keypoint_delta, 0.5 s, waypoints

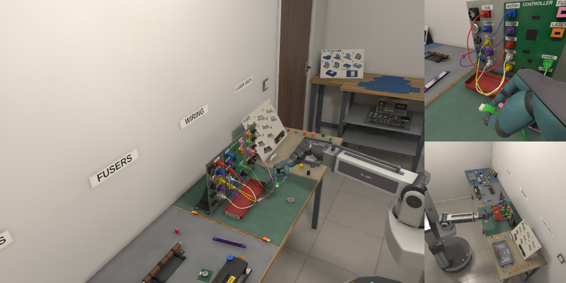R 272 981 1349, -25 77 -59, -92 0 39, 0, tips 19 34 122, 16 60 122, 7 33 70, -8 28 64, -17 31 57. Base. Camera 1964, -3 47 88, 100 6 0

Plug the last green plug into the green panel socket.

R526471530451501524453501543t501520492i503480493m500500500r500500499l501500501 B500500500
